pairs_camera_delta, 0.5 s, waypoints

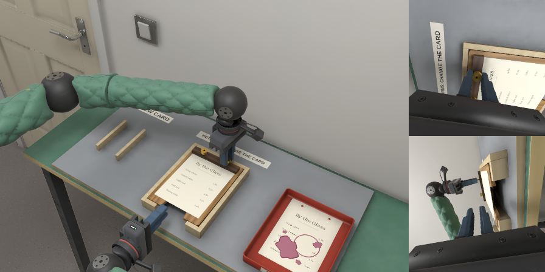R -108 195 1139, 54 -55 63, -3 74 67, 13. L 65 65 1287, 0 72 69, -64 53 -56, 18. Base. Camera 1026, 0 -72 -69

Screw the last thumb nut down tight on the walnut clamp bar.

R: position x=+0 y=+0 z=+0 | L: position x=+0 y=+5 z=+4 rotation rx=+0.0 ry=+0.1 rz=-0.1 grip=-18 | base forward=+0 left=+0 turn_left=+0.0
